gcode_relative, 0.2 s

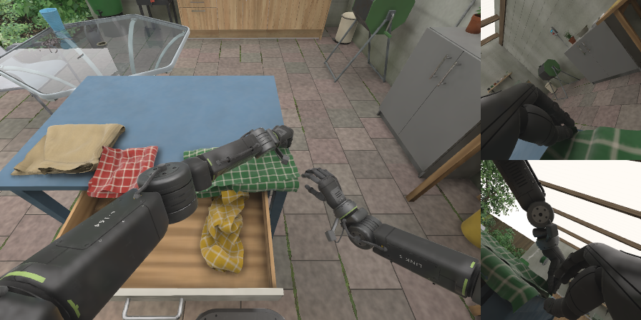R 501 -209 816, 73 48 -50, 42 27 87, 30, tips 12 18 105, 18 61 105, 3 60 105, -10 61 102, -23 63 92. L 662 -168 816, 31 -26 -91, -70 58 -41, 0, tips 12 -33 105, 21 -40 105, 3 -41 106, -10 -39 102, -23 -40 92. Base. Head 0 50. Camera 130 -2 1363, 64 0 -77, 0 -100 0

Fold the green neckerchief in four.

T1 G91 G1 X9.4 Y4.0 Z-6.7 A0.0 B0.0 C0.0 S30.0
